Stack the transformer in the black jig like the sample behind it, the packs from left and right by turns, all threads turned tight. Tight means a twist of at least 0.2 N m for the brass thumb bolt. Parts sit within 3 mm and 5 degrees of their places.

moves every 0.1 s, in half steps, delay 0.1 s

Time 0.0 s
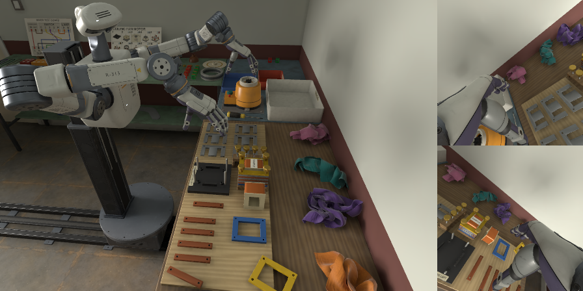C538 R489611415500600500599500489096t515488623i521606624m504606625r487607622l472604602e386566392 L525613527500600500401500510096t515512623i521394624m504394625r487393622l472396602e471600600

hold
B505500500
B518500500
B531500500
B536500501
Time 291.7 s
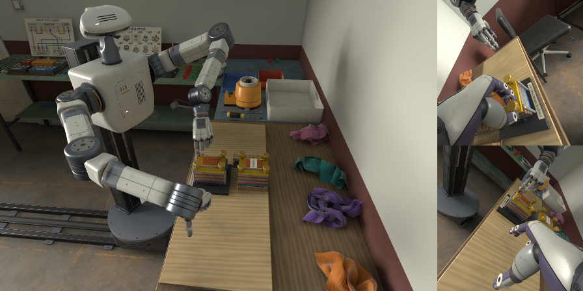C538 R480664374500600500511500599096t515490623i524603625m506605625r490540566l479539560e410615386 L480666456502600498496502600017t514470624i523438626m506438625r491459557l479459552e504583552

L498500499501556498500e521554516
L498498499501558498500e533596519
L497500501501558498500r500499499e531608514
L497500501500562500500t505473489i497516494m499512494l500500499e523608504
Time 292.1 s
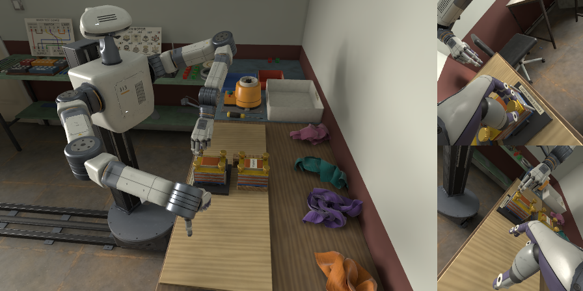C538 R480664374500600500511500599096t515490623i524603625m506605625r490540566l479539560e410615386 L480666456501600498535501594017t514470624i524438626m507438625r490458557l478458551e507592555

L497500501501578498500t505479493i497513496m499509496r500499499e514606480
L497500501503596499500r500499499
L497500501502610496500t505477492i497514495m499510496
L497500501502614496500t504474490i498516494m500511495
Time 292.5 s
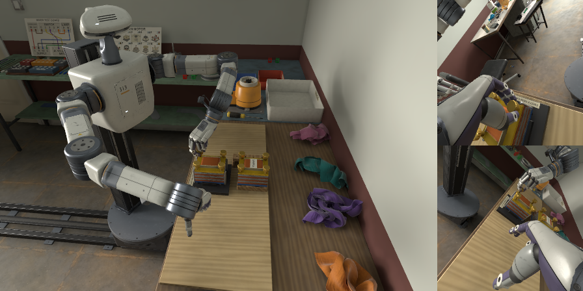C538 R480664374500600500511500599096t515490623i524603625m506605625r490540566l479539560e410615386 L480666456501600498586500551018t515470624i523437626m506439625r490457556l478458550e510615547

L497500501502618496500t503477492i498515495m500509496e478514398
L499500502503618497500t504474490i498516494m500510495e472492393
L499500502503618497500t504471489i497517494m499511495e463480393
L499500502502618496500t504469487m500512494
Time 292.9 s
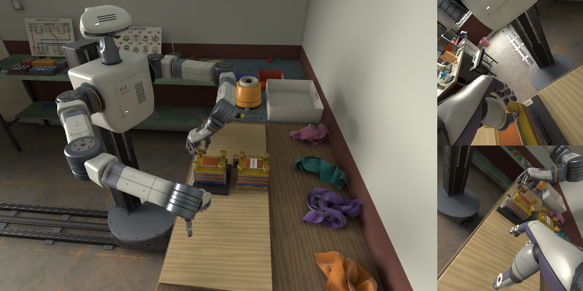C538 R480664374500600500511500599096t515490623i524603625m506605625r490540566l479539560e410615386 L480667456500600498598499480017t515471624i525438626m506439625r490457555l478458550e506617531

L499500502502618496500m500512495e458466415
L499498502502612495500t504473490i497515495m500510496e456436427
L502498501502544496500t501488497i498506498m499504498e478446470
L502500501499454497500t500501500i500499500m499499500
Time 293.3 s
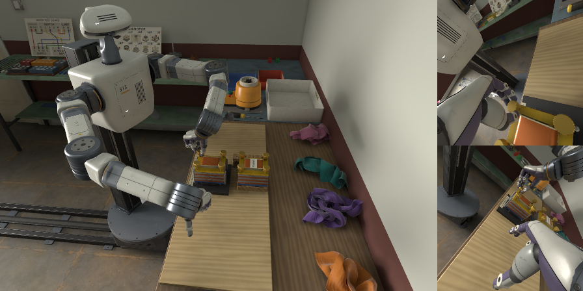C538 R480664374500600500511500599096t515490623i524603625m506605625r490540566l479539560e410615386 L480666456500600499556499417017t516471624i525438626m506440625r490457555l478458550e498610513

L504500502498398499500t499503500i500497500m499497500e534500564
L503500503497384501500t499504500i500496500m500495500
L502500501499384502500t500507500i500490500m500490500r500501504l500501503e539494593
L500500500499384502500i499492499
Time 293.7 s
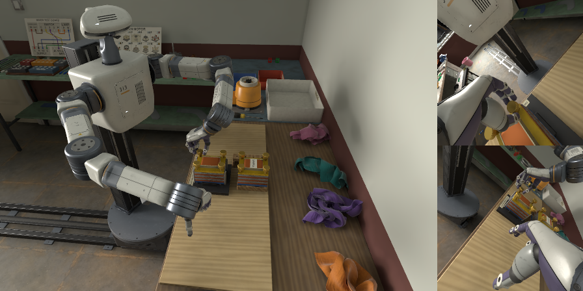C538 R480664374500600500511500599096t515490623i524603625m506605625r490540566l479539560e410615386 L480666456501600498596499470025t515475625i525435626m505435625r490457556l478458550e503608523

L502500501497384501500t500503500i499495500r500502507l501502506e529482605
L504500502497384501500m501499501r500501504l501501503
L504500502497386501500t500499500m501500500r500500502e509454592
L499500502497390501500t500499500r500500502l500500502
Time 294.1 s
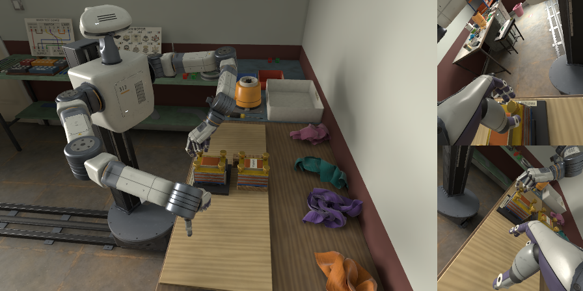C538 R480664374500600500511500599096t515490623i524603625m506605625r490540566l479539560e410615386 L480666456501600499587499550036t515479625i524428626m506428625r490459562l479460556e508605543

L499498502496404500500e485414548
L500498500496424500500
L500500500497434501500r500500502l500500502e459390488
L498502499499440502500
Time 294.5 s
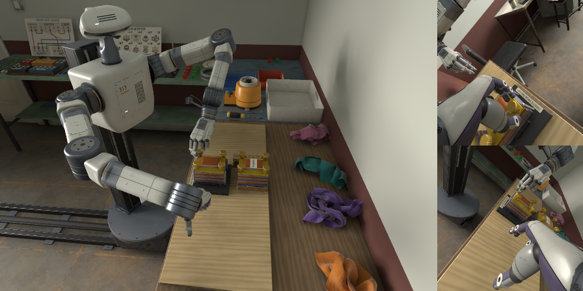C538 R480664374500600500511500599096t515490623i524603625m506605625r490540566l479539560e410615386 L480666456502600498540501592035t515478625i524428626m506428625r490459564l478461558e506589553

L498500499499454502500r500500502
L498498499500470500500r500501501l501500501
L502500501500478500500e444434455
L504500500500482500500e453452463
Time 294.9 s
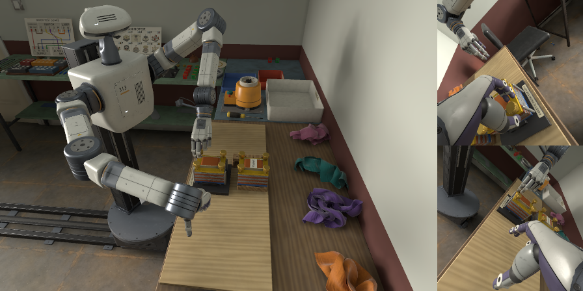C538 R479664374500600500511500599096t515490623i524603625m506605625r490540566l479539560e410615386 L480666456502600498512502599035t515478625i524428626m506428625r490460566l479461559e494567544

L499500502499484502500e474476479
L496500500500484500500
L498500499500482500500e545544536
L504500502500482500500
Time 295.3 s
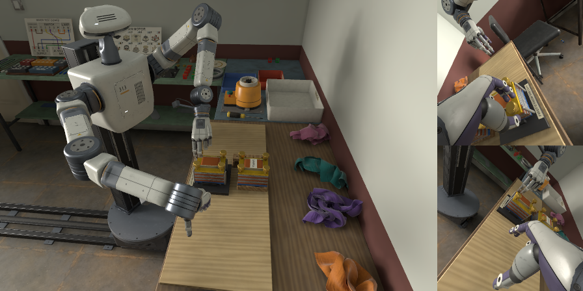C538 R479664374500600500511500599096t515490623i524603625m506605625r490540566l479539560e410615386 L479666456502600498500502600035t515478625i524428626m506428625r490460566l479461560e489562540

L505500502499482502500
L500500500500484500500
L498500499500484500500
L499500497500484500500
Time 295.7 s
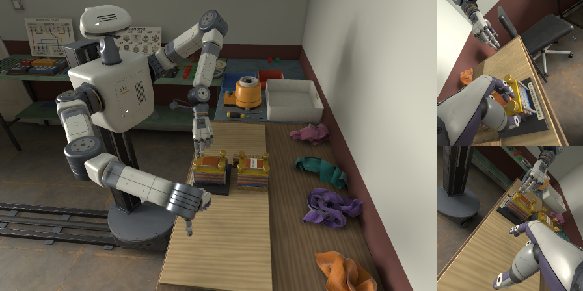C538 R480664374500600500511500599096t515490623i524603625m506605625r490540566l479539560e410615386 L480666456502600498488502599035t515478625i524428626m506428625r490460566l479461560e495569545

L501500498500482500500
L500500500500474500500
L500500500499440502500
L500500500499406502500e498516451
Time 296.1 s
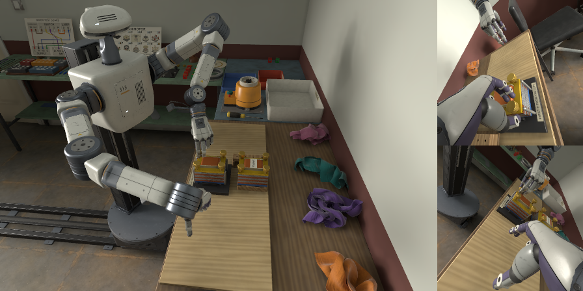C538 R480664374500600500511500599096t515490623i524603625m506605625r490540566l479539560e410615386 L480666456502600498471502596035t515478625i524428626m506428625r490460566l479461560e497572545

L500500500497388501500i500501500
L499500497497384501500e487528408
L499500497499386502500e496552412
L500502500501384503500
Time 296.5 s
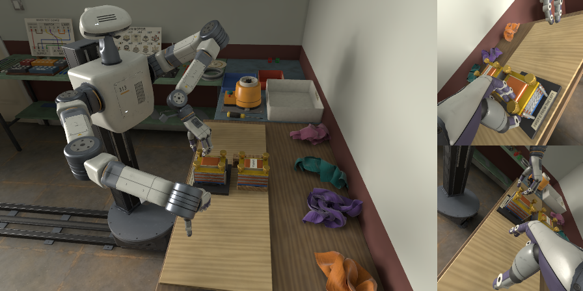C538 R479664374500600500511500599096t515490623i524603625m506605625r490540566l479539560e410615386 L480666456501600497412503547035t515478625i524429626m506428625r490460566l479461560e497576533

L499502502501384503500
L497500501499384502500
L496500498499382502500e472530432
L498502499501394503500t500494500i500507500m500504501e488550450
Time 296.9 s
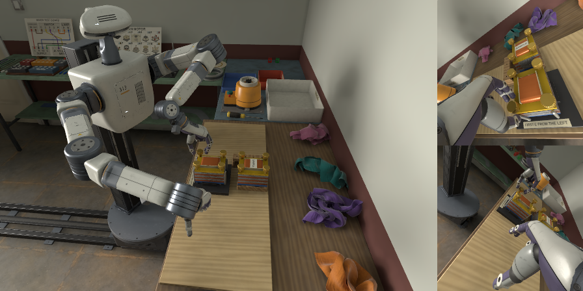C538 R480664374500600500511500599096t515490623i524603625m506605625r490540566l479539560e410615386 L480666456502600497410500457035t515478625i524429626m506428625r490460566l479461560e492586513

L500502500502430501500
L502502501502470501500i500507500m500505500
L500500500500492500500t500495500i500507500m500506500
Lt500500499i500507500m500506500
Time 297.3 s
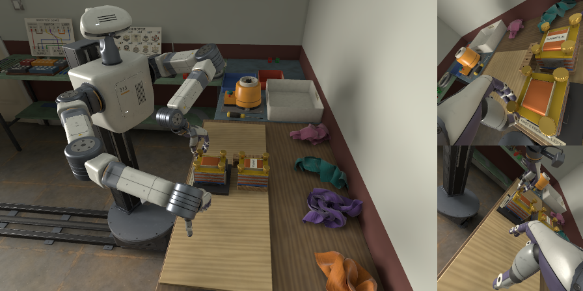C538 R480664374500600500511500599096t515490623i524603625m506605625r490540566l479539560e410615386 L480666456502600499428500430024t515473625i524436626m506433626r490460566l479461560e491592509

Li499502500m500506500
Lt500499500i499504499m500501500
L498500499500512500500t501485497i498510497m500505497r500500499l500500499
L498500499500552500500t502474492i498515495m499510495r500500497l500500497
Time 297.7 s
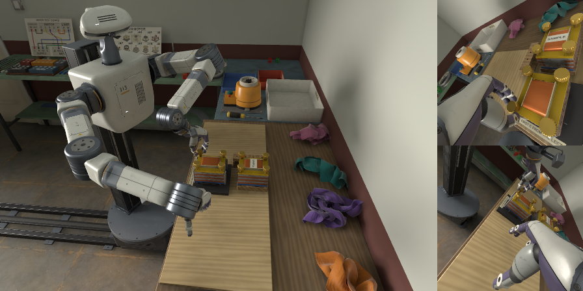C538 R480664374500600500511500599096t515490623i524603625m506605625r490540566l479539560e410615386 L480666456502600499427500432020t515472624i524438626m506437626r490460566l479461559e492592510

L498500499501592498500t503467487i497519493m499514493
L500500500501612498500t502477492i497515494m499510495r500500497
L500500500501616498500t503476491i496516494m500511495r500500497l501499498e530474569
L500500500501616498500t504473490i495517494m500513495l501499498
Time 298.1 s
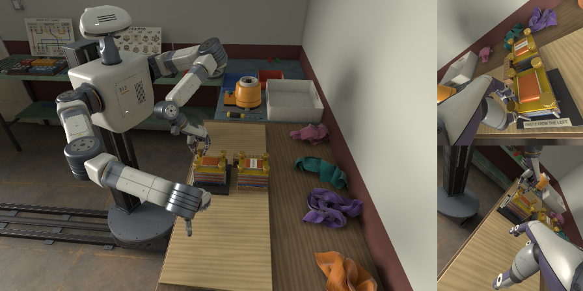C538 R480664374500600500511500599096t515490623i524603625m506605625r490540566l479539560e410615386 L480667456502600498401501487017t514470624i525439626m506438625r490460563l479461557e495588516

L500500500501618498500t504470488i496518493m500514494r500500497l501499498e536486595
L500500500503616499500r500500497l500500498
L500500500503614499500t504474490i497517493m499512494l500500498e530502604
L500500500501610498500t504471489i496518493m499513494r500499497l500500498
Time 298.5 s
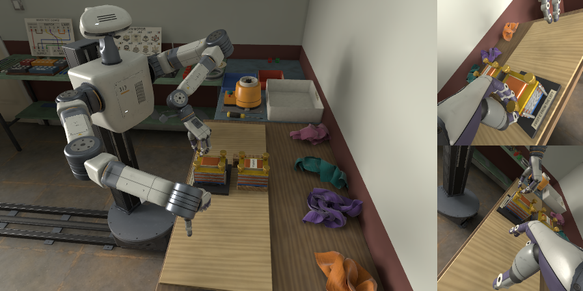C538 R480664374500600500511500599096t515490623i524603625m506605625r490540566l479539560e410615386 L480667456501600499424502565017t515470624i525439626m506438625r491460559l479460554e502586535

L497500501501604498500t504470488m499514494l500500498e513500578
L499500502501588498500i497519493l500499498e501488551
L499500502500568500500r499499499e491472524
L500500500500556500500
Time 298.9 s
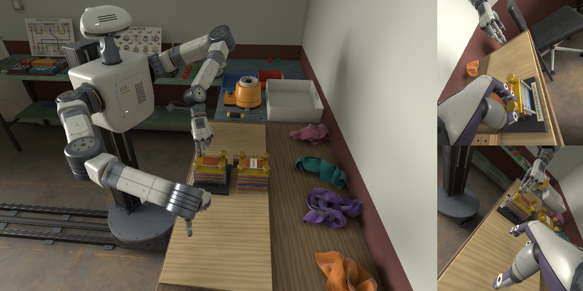C538 R480664374500600500511500599096t515490623i524603625m506605625r490540566l479539560e410615386 L480667456502600498487502599017t515470624i525438626m505438625r490459557l479459551e504583552

L500500500502552501500
L500500500502552501500t503473490i496518493m500513494r500498499e512528512
L498500499500554500500t502478492i496515494m501510495e529574522
L500500500500556500500t502478493i497514495e534602522
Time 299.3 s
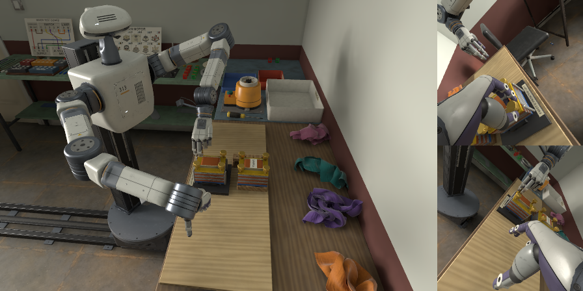C538 R480664374500600500511500599096t515490623i524603625m506605625r490540566l479539560e410615386 L480666456501600498519501598017t515470624i525439626m505438625r490458556l478459551e504584553

L500500500501558498500t502479493m500509496e527606508
L498500499501566498500e519612491
L500500500501582498500e512604475
L500500500501598498500
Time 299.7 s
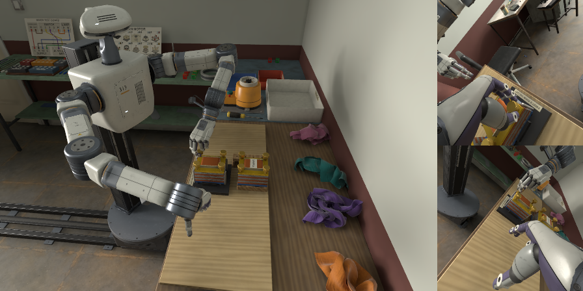C538 R480664374500600500511500599096t515490623i524603625m506605625r490540566l479539560e410615386 L480667456501600498560501580017t515471624i525439626m506438625r490457556l478459551e510605555

L500500500501610498500
L500500500502616496500e484520400
L500500500502618496500t503475491i497515494m500511495
L500500500502618496500t503472489i496517493m500512494e469488394
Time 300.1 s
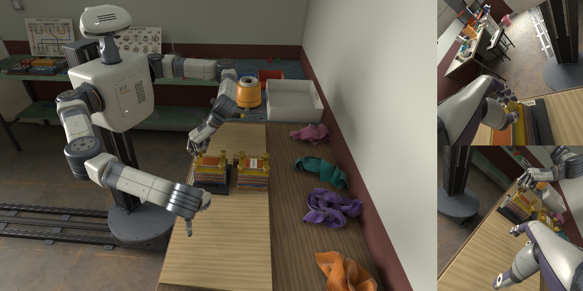C538 R480664374500600500511500599096t515490623i524603625m506605625r490540566l479539560e410615386 L480667456501600498599499515017t515471624i525439626m505438625r490457556l478459551e509617540

L500500500502618496500t504469488i496518493m500513494e462478395
L500500500502616495500
L498500499502618495500e455454416
L500500500502608495500t503469487e458440433
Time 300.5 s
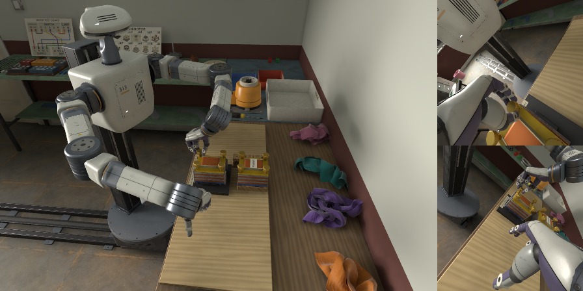C538 R480664374500600500511500599096t515490623i524603625m506605625r490540566l479539560e410615386 L480667456500600498578499437017t515471624i525440626m506439625r490457556l478459551e502615520

L500500500502566496500
L500498500501526498500e493510486
L500500500501502498500t502473490i496516494m500510495e503532499
L500500500499464497500t500489497i498507498m500504498
